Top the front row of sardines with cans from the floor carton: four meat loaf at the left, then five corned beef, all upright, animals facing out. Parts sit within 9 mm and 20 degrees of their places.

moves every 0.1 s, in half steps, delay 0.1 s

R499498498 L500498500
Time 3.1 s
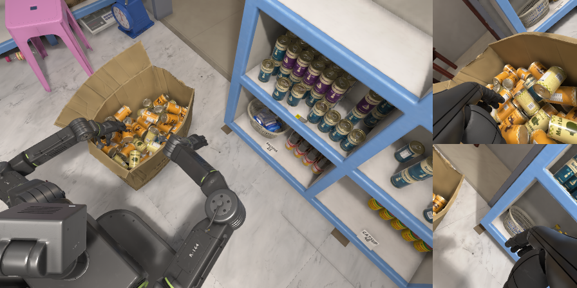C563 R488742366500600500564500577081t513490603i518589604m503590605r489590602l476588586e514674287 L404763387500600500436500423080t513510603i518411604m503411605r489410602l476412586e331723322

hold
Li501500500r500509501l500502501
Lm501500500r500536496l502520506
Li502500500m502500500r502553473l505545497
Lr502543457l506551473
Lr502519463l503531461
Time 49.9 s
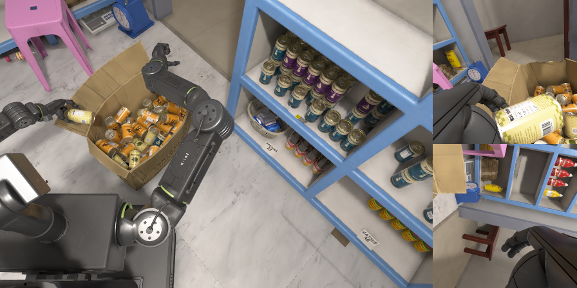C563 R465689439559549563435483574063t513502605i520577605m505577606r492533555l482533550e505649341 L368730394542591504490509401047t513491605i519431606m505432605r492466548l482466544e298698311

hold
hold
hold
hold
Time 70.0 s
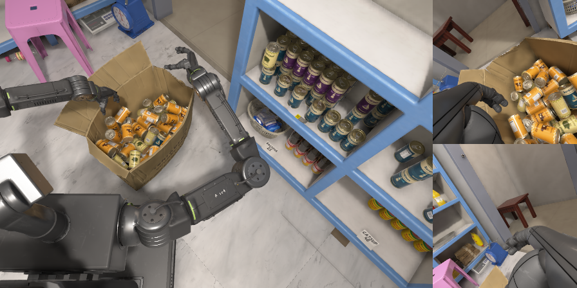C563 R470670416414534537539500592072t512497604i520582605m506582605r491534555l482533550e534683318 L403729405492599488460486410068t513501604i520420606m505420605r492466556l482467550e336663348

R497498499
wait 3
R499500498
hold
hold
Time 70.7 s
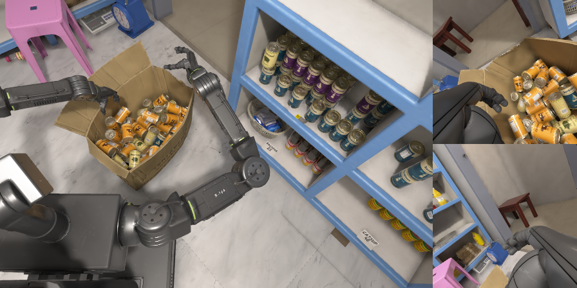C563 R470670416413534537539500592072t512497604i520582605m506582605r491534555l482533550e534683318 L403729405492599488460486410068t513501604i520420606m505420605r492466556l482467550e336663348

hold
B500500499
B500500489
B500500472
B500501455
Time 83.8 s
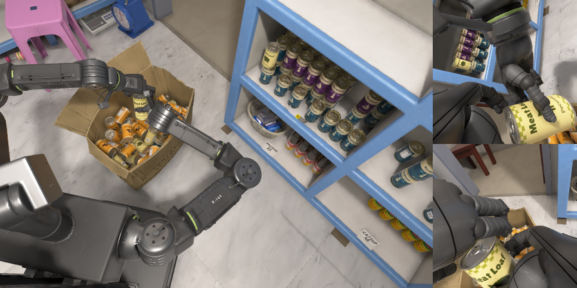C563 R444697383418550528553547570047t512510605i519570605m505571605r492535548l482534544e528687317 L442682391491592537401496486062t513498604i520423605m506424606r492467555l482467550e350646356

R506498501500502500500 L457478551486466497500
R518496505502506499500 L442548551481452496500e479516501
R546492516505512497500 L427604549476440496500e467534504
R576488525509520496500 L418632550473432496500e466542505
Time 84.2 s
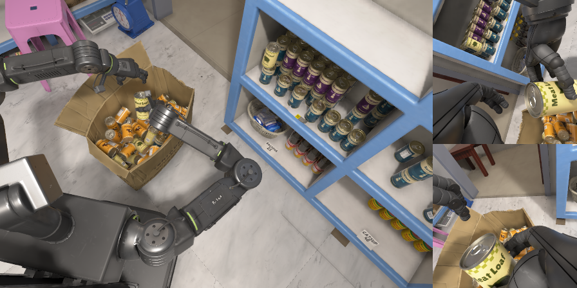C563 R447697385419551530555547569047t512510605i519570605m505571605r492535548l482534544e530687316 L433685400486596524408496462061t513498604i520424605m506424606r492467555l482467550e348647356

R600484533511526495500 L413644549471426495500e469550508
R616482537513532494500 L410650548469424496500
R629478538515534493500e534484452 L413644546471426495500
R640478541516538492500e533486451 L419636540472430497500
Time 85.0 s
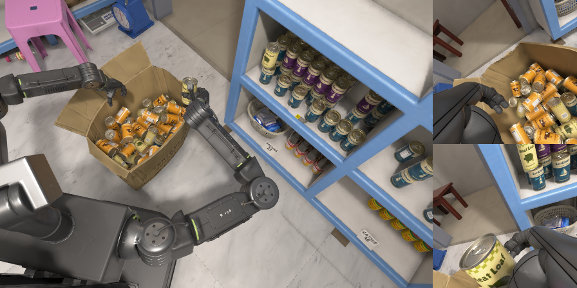C563 R493691400443548567582531548047t512510605i519570605m505571605r492535548l482534543e540683300 L408729412489597481458478412061t513498604i520424605m506424606r492467555l482467550e341664359

R672468535521546491500e514494470 L494508502
R668468532520546490500e509496480
R660470528518544491500e506498487 L499498498500500500500
R650472523518542491500e503500493
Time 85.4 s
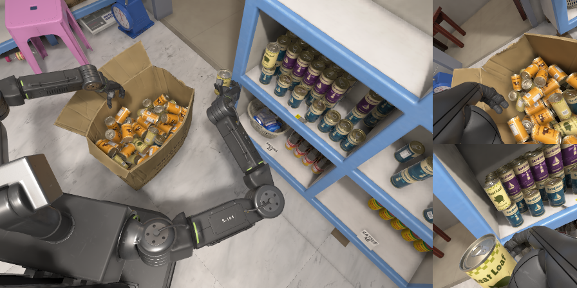C563 R522686406465542584593522528047t511511605i519570605m505571605r492535547l482535543e542682295 L407730413489597480460477411061t513498604i520424605m506424606r492467555l482467550e341665359

R638474519516538492500
R630474517516536492500 L500498500
R618476514515532493500
R605478511513530494500
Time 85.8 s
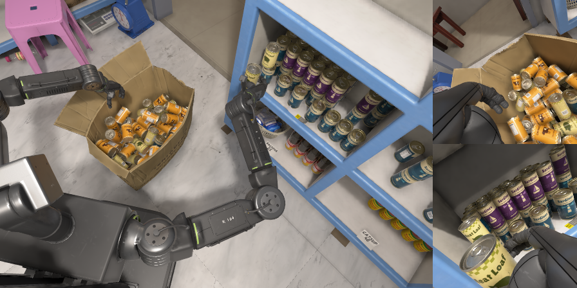C563 R546681410485535593598516510047t511511605i519570605m505571605r492535547l482535543e542682295 L407730413489597480460477411061t513498604i520424605m506424606r492467555l482467550e341665359

R571484507509520496500
R534490502506512498500
hold
hold
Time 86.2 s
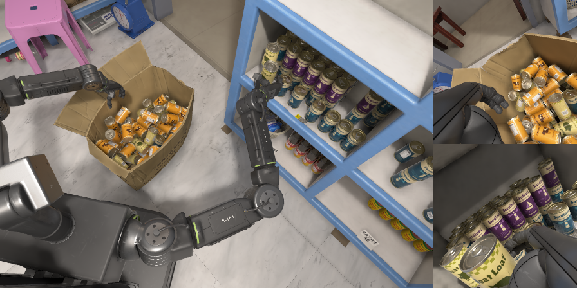C563 R556680410494531595599515502047t511511605i519570605m505571605r492535547l482535543e542683296 L407730413489597480460477411061t513498604i520424605m506424606r492467555l482467550e341665359

hold
R516500521
R535504539501500497500t505535490r500501500e483498537
R555506560e473492555
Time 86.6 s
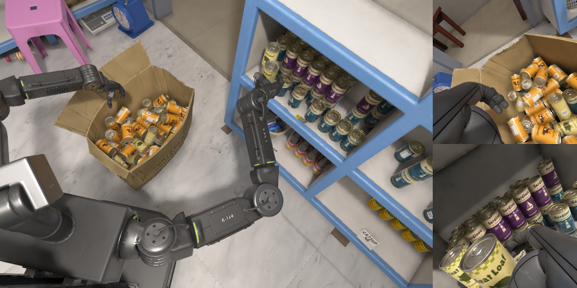C563 R558680413494531595599514501047t511511605i519570605m505571605r492536547l482535543e541683299 L407730413489597480460477411061t513498604i520424605m506424606r492467555l482467550e341665359

R563508569502500496500
R561512570
R555514564
R536512546501502497500
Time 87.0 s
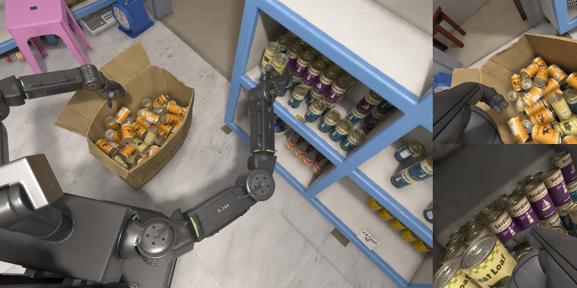C563 R569683425494531595599513502047t512510605i519570605m505571605r492536547l482535543e534681311 L407730413489597480460477411061t513498604i520424605m506424606r492467555l482467550e341665359

R519510526
R506504510
R502502503t503527494i499485498m500486498
Rt501509499i500495500m500495500
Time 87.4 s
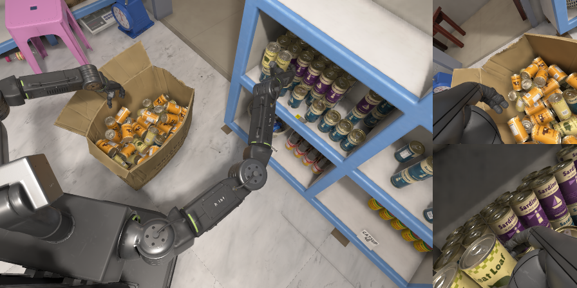C563 R571684429495531595599512501047t512510605i519570605m505571605r492536547l482535543e531681315 L407730413489597480460477411061t513498604i520424605m506424606r492467555l482467550e341665359

Rt499500500i500501500m500501500
R497498499t500499500m500501500
Rt500499500i500502500m500502500
Rt500499500i500503500m500502500
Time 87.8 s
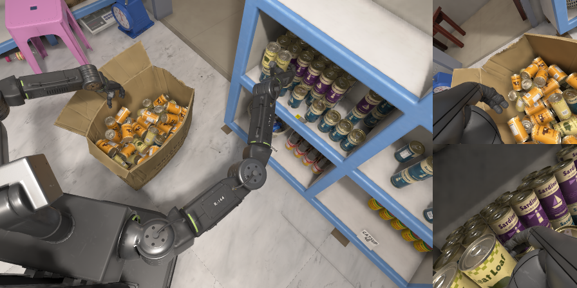C563 R571684429495531595599512501053t512507605i520572605m505573605r492536547l482535543e531681315 L407730413489597480460477411061t513498604i520424605m506424606r492467555l482467550e341665359

Rt500495500i500506500m500506500r500499501l500500501
Rt500492500i500507500m500508500r500500503
Rt501495500i500504500m500505500r500499503l500498504
Ri500499500m500501500r500497504l501497504
Rt500501500i500498500m500497500r500498505l501499504
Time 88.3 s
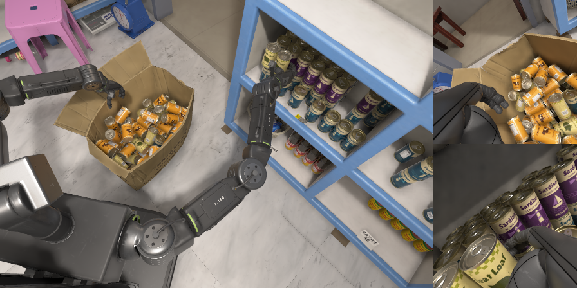C563 R571684429495531595599512501066t512501605i520578605m505580605r492535550l482534545e531681315 L407730413489597480460477411061t513498604i520424605m506424606r492467555l482467550e341665359

Rt500501500i500499500l501500503
Rr500501503
hold
Rl500500501
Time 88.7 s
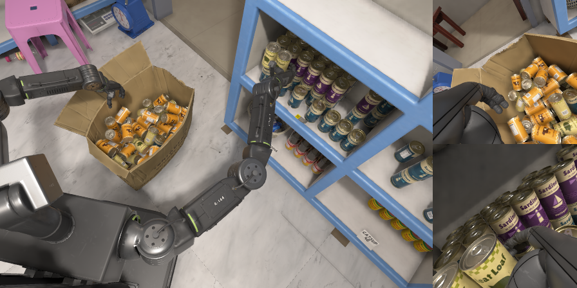C563 R571684429495531595599512501063t513502605i520577605m505577605r492534555l482533550e531681315 L407730413489597480460477411061t513498604i520424605m506424606r492467555l482467550e341665359

R499496498
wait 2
R500496496
R500494481
R498494463
R482492443
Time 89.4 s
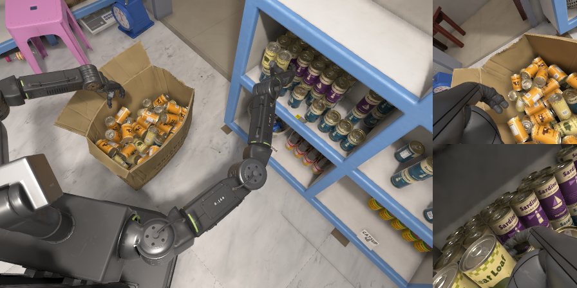C563 R571684428495531595599512501063t513502605i520577605m505577605r492534555l482533550e533682313 L407730413489597480460477411061t513498604i520424605m506424606r492467555l482467550e341665359

R460492423500498500500t500496500i500504500m500503500
R414490410502490499500t500495500i500505500m500504500e555506401
R374488407501478497500
R347486420500466496500
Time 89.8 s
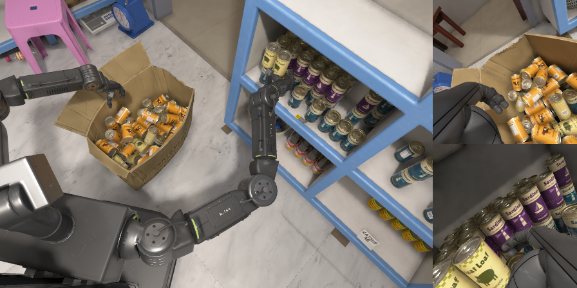C563 R563682415494530595599512503070t512498605i520581605m505580605r492534555l482533550e542683297 L407730413489597480460477411061t513498604i520424605m506424606r492467555l482467550e341665359

R337480438500454496500
R335478458501444494500
R335474468501436494500e509486473
R330472471503430493500e508484478
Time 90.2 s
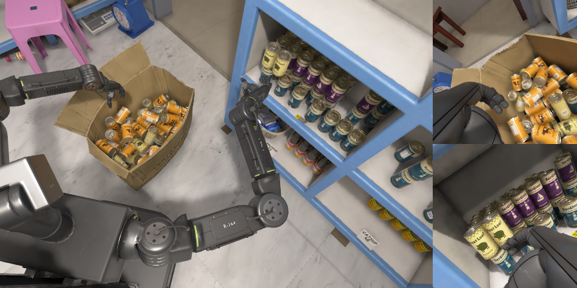C563 R535679405471530591596508528072t513497605i520582605m505581605r492534555l482533550e545682288 L407730413489597480460477411061t513498604i520424605m506424606r492467555l482467550e341665359

R325470467502426492500
R322470460502426492500
R326470455502426492500
R337472450503430493500
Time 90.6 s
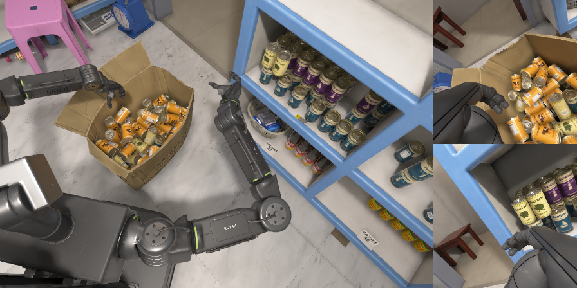C563 R505675399439532572577504564072t513497605i520582605m505581605r492534555l482533550e545680287 L407730413489597480460477411061t513498604i520424605m506424606r492467555l482467550e341665359

R349476450503434493500
R366478450501442494500e493486523
R383480454502450496500e493484523
R422486467501464497500e495490518
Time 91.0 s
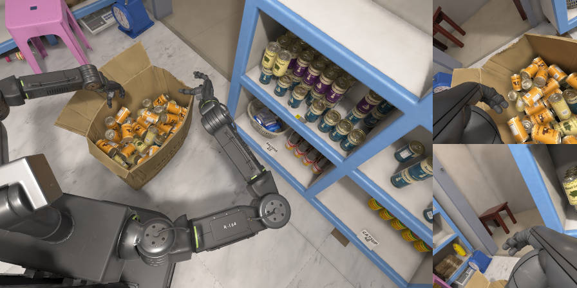C563 R480671390418534547550501587072t513497605i520582605m505581605r492534555l482533550e545678290 L407730413489597480460477411061t513498604i520424605m506424606r492467555l482467550e341665359

R458492482502480499500e496494512
Re497498507
hold
hold
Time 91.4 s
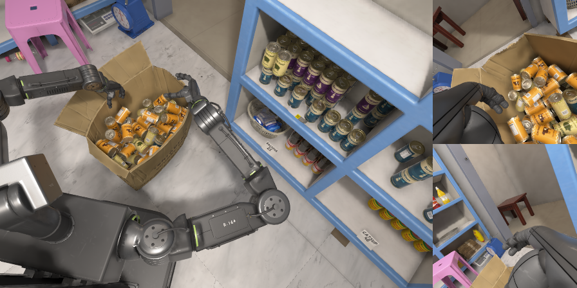C563 R472670387414534537539500592072t513497605i520582605m505581605r492534555l482533550e544677291 L407730413489597480460477411061t513498604i520424605m506424606r492467555l482467550e341665359

hold
B500501498
B498504492
B496510484
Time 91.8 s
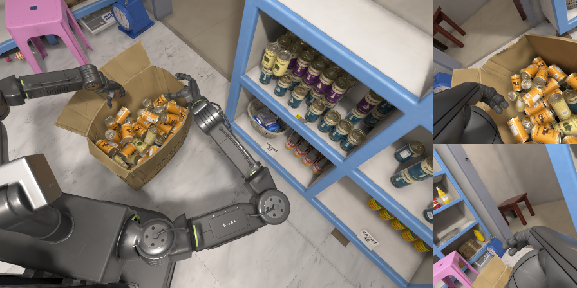C563 R473670386414534537540500592072t513497605i520582605m505581605r492534555l482533550e544677290 L408730413488597480460477411061t513498604i520424605m506424606r492467555l482467550e342665359

B494515476
B493520467
B491525459
B489530452
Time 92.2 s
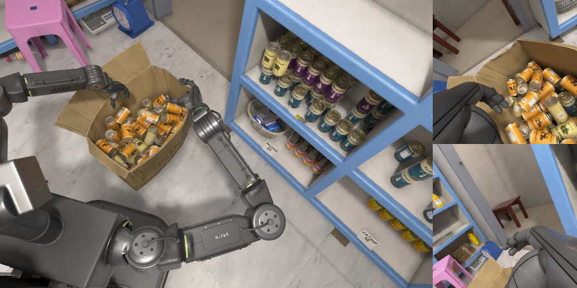C563 R476670379418534545548500588072t513497605i520582605m505581605r492534555l482533550e538677277 L413730412487597481452477415061t513498604i520424605m506424606r492467555l482467550e343665365

B488534445
B487538438
B486541433
B485545428
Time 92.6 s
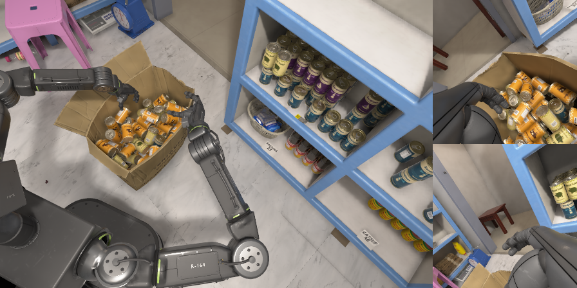C563 R479670365427534559563500578072t513497605i520582605m505581605r492534555l482533550e522677254 L423730408484597484438477425061t513498604i520424605m506424606r492467555l482467550e346665374

B485548423
B484550419
B484551417
B483552416
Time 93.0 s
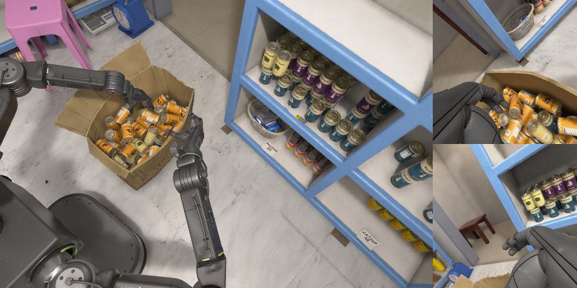C563 R480670346442534574579500561072t513497605i520582605m505581605r492534555l482533550e496677228 L436730401480597488422477442061t513498604i520424605m506424606r492467555l482467550e352665386

B483553414
B483554414
B484553415
B484552417
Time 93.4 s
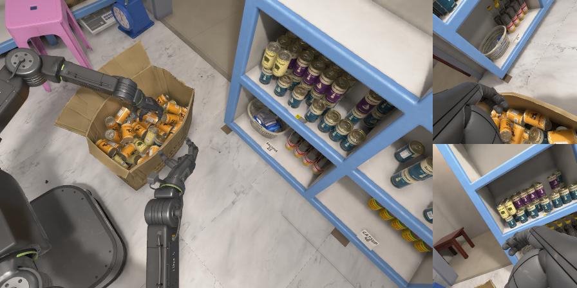C563 R476670326463534586592500540072t513497605i520582605m505581605r492534555l482533550e463677208 L447730390478597493410477463061t513498604i520424605m506424606r492467555l482467550e362665396

B484550419
B484548422
B485545427
B486542432
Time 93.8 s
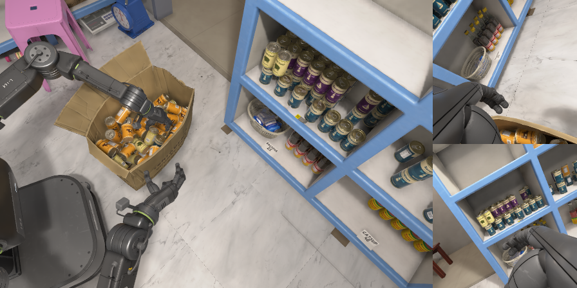C563 R469670309483534592598500518072t513497605i520582605m505581605r492534555l482533550e428677197 L454730378477597499404477484061t513498604i520424605m506424606r492467555l482467550e373665403

B487539437
B488535443
B489530450
B491526458
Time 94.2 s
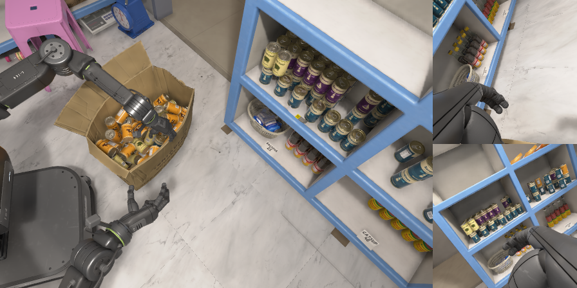C563 R461670298499534594600500501072t513497605i520582605m505581605r492534555l482533550e402677194 L458730368477597502403477501061t513498604i520424605m506424606r492467555l482467550e383665407

B493521466
B494516474
B496511482
B498506490
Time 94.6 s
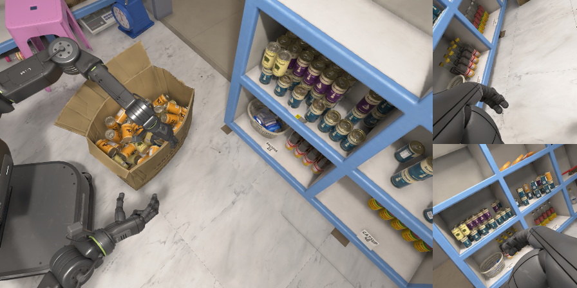C563 R456670293507534594600500493072t513497605i520582605m505581605r492534555l482533550e389677194 L459730364478597504403477509061t513498604i520424605m506424606r492467555l482467550e387665408

hold
hold
hold
hold
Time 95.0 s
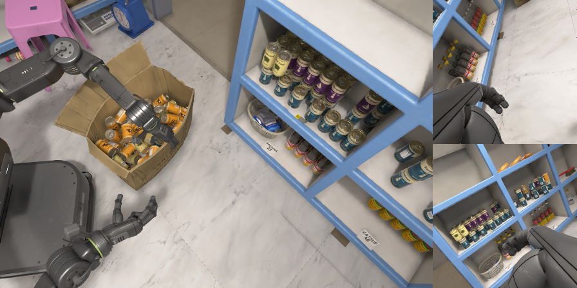C563 R456670293507534594600500492072t513497605i520582605m505581605r492534555l482533550e388677194 L459730363477597504403477509061t513498604i520424605m506424606r492467555l482467550e388665408

L485524529501510497500t500502500i500497500m500498499
L471550559503520493500
L457576589503528491500m500498500
L450590603502534489500
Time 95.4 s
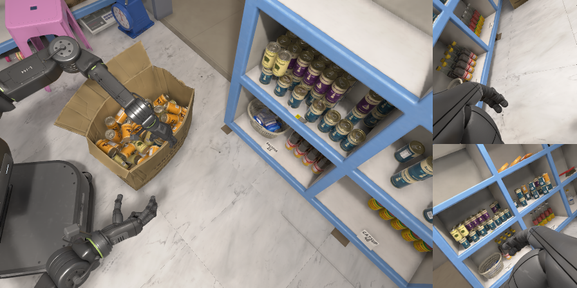C563 R456670293507534594600500492072t513497605i520582605m505581605r492534555l482533550e388677194 L456736371481598507404480518065t512500604i520421605m506422605r492467555l482467550e383668414

L444600617502538489500e423546569
L440608624503542486500e417546563
L436610629505542485500e420546554
L434610628505542485500e425548543
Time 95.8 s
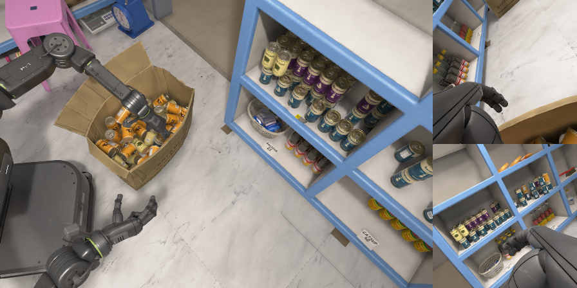C563 R456670293507534594600500492072t513497605i520582605m505581605r492534555l482533550e388677194 L447754391491599512409486540066t512500604i520421605m506421605r492467555l482467550e369676425

L436604619503540486500
L443598608504536488500
L453608590505530490500
L463616571505524492500
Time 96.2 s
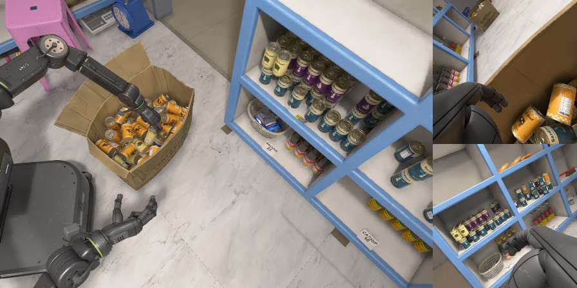C563 R456670293507534594600500492072t513497605i520582605m505581605r492534555l482533550e388677194 L437772410501599515419492558066t512500604i520421605m506421605r492467555l482467550e359685430

L477590546
L488550522502508496500
hold
hold
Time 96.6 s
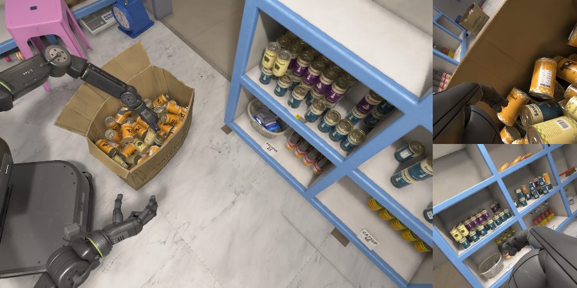C563 R456670293507534594600500492072t513497605i520582605m505581605r492534555l482533550e388677194 L435784416504599516423493563066t512500604i520421605m506421605r492467555l482467550e358693428

hold
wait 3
L502496499
hold
hold
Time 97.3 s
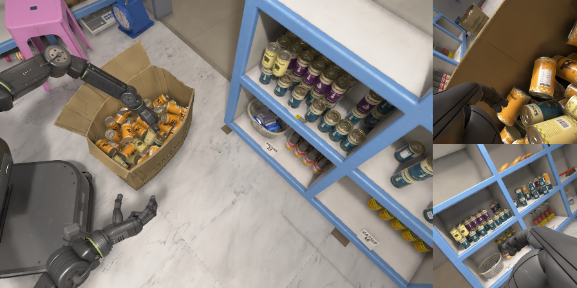C563 R456670293507534594600500492072t513497605i520582605m505581605r492534555l482533550e388677194 L435784416504599516423493564066t512500604i520421605m506421605r492467555l482467550e358693428

hold
L504498502496482500500
L510496505494464502500
L513494509492448503500
L514494510492442503500
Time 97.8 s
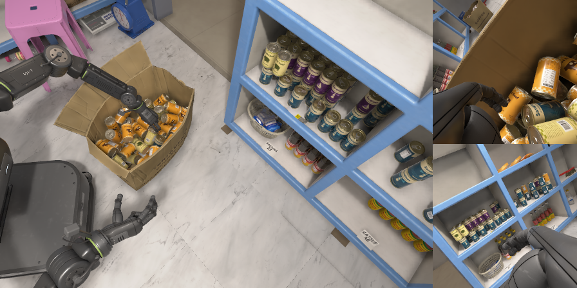C563 R456670293507534594600500492072t513497605i520582605m505581605r492534555l482533550e388677194 L436784416502599514416494554066t512500604i520421605m506421605r492467555l482467550e360691428

L512496511492438503500e523474495
L512496511492434503500e508494497
L511496514491428504500e493514500
L511494517489422502500e488522500
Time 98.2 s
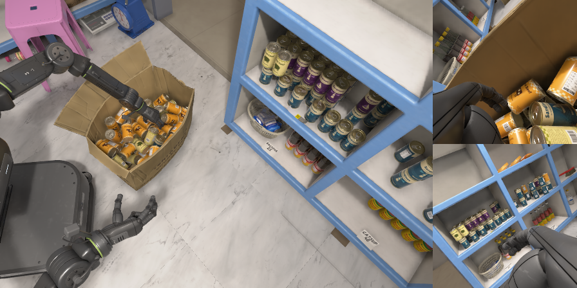C563 R456670293507534594600500492072t513497605i520582605m505581605r492534555l482533550e388677194 L438783418495599509402493521066t512500604i520421605m506421605r492467555l482467550e362689428

L509494518491418501500e492524498
L506494517491416501500e500522496
L502496518489414502500
L498496515488412503500
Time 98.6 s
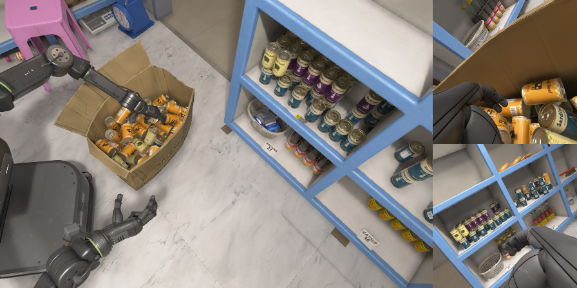C563 R456670293507534594600500492072t513497605i520582605m505581605r492534555l482533550e388677194 L439783421491600500404491474066t512500604i520421605m506421605r492467555l482467550e361693427

L493498514489410505500
L490498511489412505500
L488498508491414504500
L488498503491418504500e520508487
